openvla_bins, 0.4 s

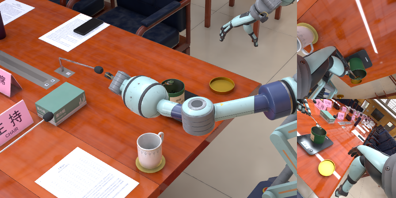R 357 -225 1958, 6 78 63, -91 -21 35, 96, tips 15 -21 117, 21 115 119, 4 116 120, -13 115 117. L 11 -22 1828, 60 -32 73, -1 -92 -39, 0, tips 16 -41 123, 17 -53 125, 7 -45 63, -10 -44 56. Camera 2041, -5 -78 -63

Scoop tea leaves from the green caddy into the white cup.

128 128 128 128 128 128 255 128 128 128 128 128 128 128 128 128 128 128 128 133 111 122 81 103 162 1 128 128 128 128 128 128 128 128 128 128 128 128
